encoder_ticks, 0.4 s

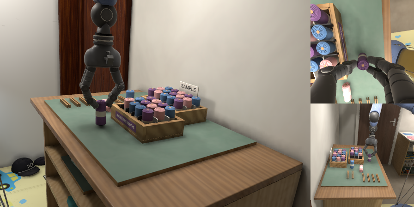R joints 108 27 -123 128 -61 -2 0, 556 -96 100, -1 -1 -100, -99 -12 1, 24, tips 0 -25 177, 15 22 178, -15 22 178. Torso joints 717. Base. Camera 479 -918 339, 29 92 -28, 96 -28 8
3279,2352,644,3509,1349,2030,2045,24,0,-25,177,15,22,178,-15,22,178,717,0,0,2048

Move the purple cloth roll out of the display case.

3277,2349,637,3508,1356,2024,2044,10,0,-18,175,15,17,176,-15,17,177,716,0,0,2048
